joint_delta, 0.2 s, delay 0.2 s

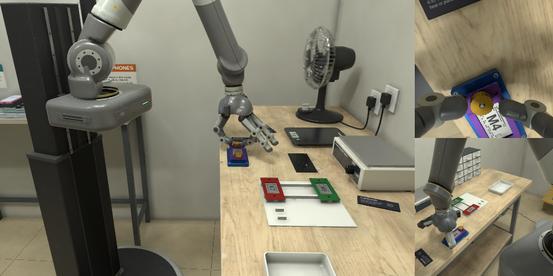R joints -31 28 -1 127 -15 23 41, 449 204 33, 10 -1 -100, 98 -14 10, 33, tips 0 -30 158, 30 121 160, 0 26 160, -30 121 160. Torso joints 823. Camera 705 -758 459, -33 87 -38, 94 35 -1

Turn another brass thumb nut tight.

R502484503501498517492499t500500500i500503497m500500500r500503497
